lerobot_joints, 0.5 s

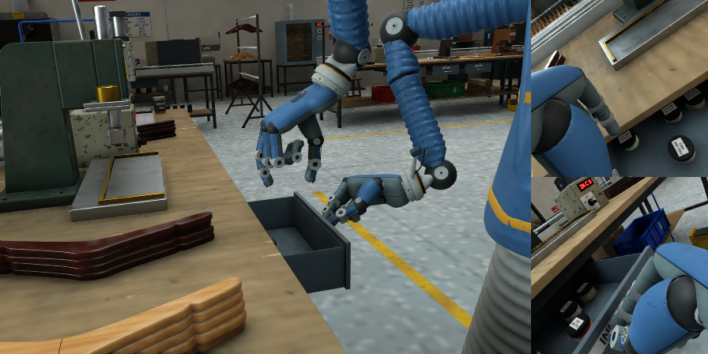R joints 85 -1 16 111 -15 88 49, 563 -2 91, 40 79 -46, 89 -45 0, 0, tips 26 64 197, 30 86 200, 11 71 110, -18 66 97. L joints 127 2 32 118 -103 -58 152, 601 155 253, 1 -1 -100, -74 -67 -1, 48, tips 27 -24 198, 26 -126 200, 10 -70 119, -18 -64 106. Torso joints 246. Camera 86 1095 563, 50 -82 -28, -86 -51 -5
{"right_j1.pos": 85.2, "right_j2.pos": -0.6, "right_j3.pos": 16.0, "right_j4.pos": 111.1, "right_j5.pos": -14.8, "right_j6.pos": 88.1, "right_j7.pos": 48.8, "right_grip.pos": 0, "right_thumb_x.pos": 26.2, "right_thumb_y.pos": 64.2, "right_thumb_z.pos": 197.3, "right_index_x.pos": 30.3, "right_index_y.pos": 86.1, "right_index_z.pos": 199.7, "right_middle_x.pos": 11.1, "right_middle_y.pos": 70.6, "right_middle_z.pos": 109.7, "right_ring_x.pos": -18.4, "right_ring_y.pos": 65.8, "right_ring_z.pos": 97.2, "left_j1.pos": 126.6, "left_j2.pos": 2.2, "left_j3.pos": 31.8, "left_j4.pos": 117.8, "left_j5.pos": -102.7, "left_j6.pos": -57.5, "left_j7.pos": 151.5, "left_grip.pos": 31, "left_thumb_x.pos": 26.6, "left_thumb_y.pos": -23.8, "left_thumb_z.pos": 198.1, "left_index_x.pos": 26.4, "left_index_y.pos": -125.7, "left_index_z.pos": 199.8, "left_middle_x.pos": 10.4, "left_middle_y.pos": -70.1, "left_middle_z.pos": 119.4, "left_ring_x.pos": -18.3, "left_ring_y.pos": -64.4, "left_ring_z.pos": 106.5, "t1.pos": 246.3}

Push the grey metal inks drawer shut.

{"right_j1.pos": 86.7, "right_j2.pos": -5.6, "right_j3.pos": 21.9, "right_j4.pos": 98.7, "right_j5.pos": -7.6, "right_j6.pos": 75.2, "right_j7.pos": 46.7, "right_grip.pos": 0, "right_thumb_x.pos": 26.2, "right_thumb_y.pos": 66.2, "right_thumb_z.pos": 196.3, "right_index_x.pos": 30.3, "right_index_y.pos": 85.1, "right_index_z.pos": 199.5, "right_middle_x.pos": 11.1, "right_middle_y.pos": 70.6, "right_middle_z.pos": 109.7, "right_ring_x.pos": -18.3, "right_ring_y.pos": 65.7, "right_ring_z.pos": 97.4, "left_j1.pos": 131.1, "left_j2.pos": 6.4, "left_j3.pos": 29.4, "left_j4.pos": 125.3, "left_j5.pos": -104.8, "left_j6.pos": -57.0, "left_j7.pos": 152.5, "left_grip.pos": 31, "left_thumb_x.pos": 26.6, "left_thumb_y.pos": -23.9, "left_thumb_z.pos": 198.1, "left_index_x.pos": 26.4, "left_index_y.pos": -125.3, "left_index_z.pos": 199.8, "left_middle_x.pos": 10.7, "left_middle_y.pos": -69.9, "left_middle_z.pos": 119.4, "left_ring_x.pos": -18.3, "left_ring_y.pos": -64.5, "left_ring_z.pos": 106.3, "t1.pos": 245.7}
